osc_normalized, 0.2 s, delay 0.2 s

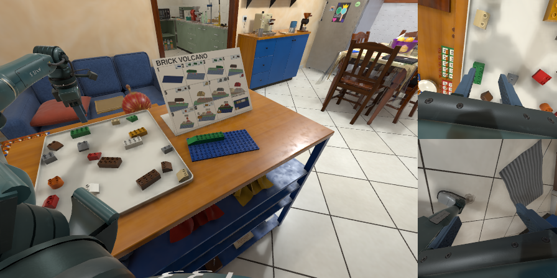R 6 -339 481, -43 0 -90, -69 -64 33, 110. L 350 738 957, 4 8 -100, -47 -88 -9, 46. Base. Head 30 39. Camera 103 43 1294, 67 39 -63, 50 -86 0

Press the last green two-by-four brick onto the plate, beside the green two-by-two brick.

[0.000, 0.000, 0.000, 0.000, 0.000, 0.000, -1.00, -0.032, 0.056, -0.072, 0.000, 0.000, 0.000, 0.15, 0.000, 0.000, 0.000, 0.000, 0.000]
